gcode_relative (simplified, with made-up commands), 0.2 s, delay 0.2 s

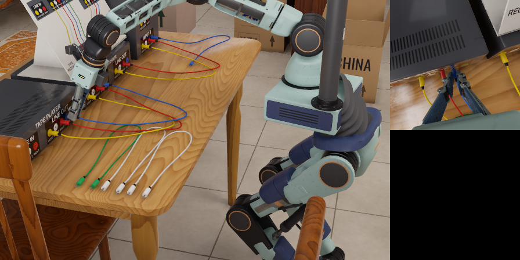R 561 460 813, 40 7 -91, 18 -98 0, 11. Base. Camera -494 1634 1571, 43 -77 -47, -88 -48 -1

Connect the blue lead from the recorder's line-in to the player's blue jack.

G91 G1 X-4.1 Y-0.2 Z0.4 A0.0 B0.0 C0.0 S0.4
